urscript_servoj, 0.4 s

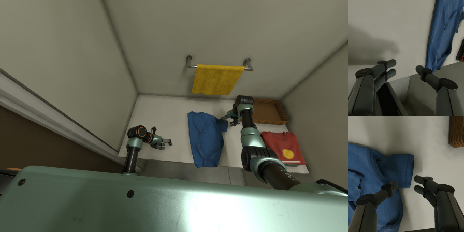R joints 29 12 61 9 -90 91, 562 -344 65, 0 -2 -100, -11 -99 2, 33, tips 0 -26 145, 12 25 146, -12 25 146. L joints -13 -7 107 28 -90 96, 362 73 72, 7 -57 -82, 10 -81 58, 41, tips 0 29 145, 12 -28 147, -12 -29 146. Torso joints 842. Base. Head 5 57. Camera 123 5 790, 54 5 -84, 9 -100 0
servoj([0.5037, 0.2037, 1.0567, 0.1573, -1.5698, 1.5817]) # right
rq_move(188) # right
set_thumb([0.000, -0.026, 0.145]) # right
set_index([0.012, 0.025, 0.146]) # right
set_middle([-0.012, 0.025, 0.146]) # right
servoj([-0.2289, -0.1194, 1.8640, 0.4952, -1.5732, 1.6744]) # left
rq_move(172) # left
set_thumb([0.000, 0.029, 0.145]) # left
set_index([0.012, -0.028, 0.147]) # left
set_middle([-0.012, -0.029, 0.146]) # left
set_torso([0.842])
set_base([0.000, 0.000, 0.0000])
set_head([0.0867, 0.9946])

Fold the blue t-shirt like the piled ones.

servoj([0.5540, 0.2012, 0.9584, 0.1488, -1.5203, 1.7052]) # right
rq_move(187) # right
set_middle([-0.012, 0.024, 0.146]) # right
servoj([-0.2299, -0.1194, 1.8653, 0.4954, -1.5734, 1.6741]) # left
rq_move(173) # left
set_thumb([0.000, 0.030, 0.145]) # left
set_index([0.012, -0.029, 0.147]) # left
set_middle([-0.012, -0.028, 0.146]) # left
set_base([0.000, 0.000, -0.0001])
